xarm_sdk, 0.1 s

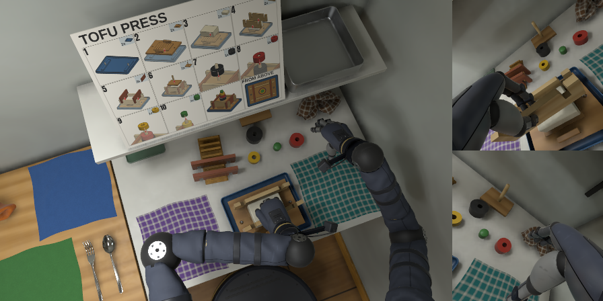R 551 -311 176, 0 0 -100, 100 0 0, 96, tips 15 -12 123, 21 106 124, 4 106 125, -13 107 122, -28 104 102. L 406 -90 175, 1 0 -100, -100 -5 -1, 7, tips 16 -33 125, 24 -56 125, 6 -54 125, -10 -43 56, -22 -42 51. Base. Camera 341 84 1180, 28 -11 -96, -33 -94 1
right.set_servo_cartesian([550.7, -310.7, 175.6, -179.9, 0.0, 90.0])
right.set_gripper_position(850)
right.move_thumb(14.9, -12.0, 123.1)
right.move_index(21.1, 105.6, 124.2)
right.move_middle(3.9, 106.3, 125.3)
right.move_ring(-12.6, 106.7, 121.6)
right.move_little(-28.2, 104.4, 102.2)
left.set_servo_cartesian([405.9, -90.3, 174.8, -179.7, 0.1, -87.3])
left.set_gripper_position(64)
left.move_thumb(15.6, -32.9, 124.6)
left.move_index(24.0, -55.9, 125.3)
left.move_middle(5.9, -54.5, 125.3)
left.move_ring(-10.1, -43.2, 55.8)
left.move_little(-22.1, -42.2, 50.8)
base.move(0.0, 0.0, 0.0)

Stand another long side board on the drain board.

right.set_servo_cartesian([550.6, -310.3, 175.1, -180.0, 0.0, 90.0])
left.set_servo_cartesian([387.1, -96.0, 170.7, -180.0, 0.3, -87.4])
left.set_gripper_position(0)
left.move_thumb(16.4, -46.8, 120.5)
left.move_index(22.3, -50.6, 124.1)
left.move_middle(5.4, -46.1, 120.9)
left.move_ring(-10.4, -42.5, 55.9)
left.move_little(-21.7, -42.3, 50.9)
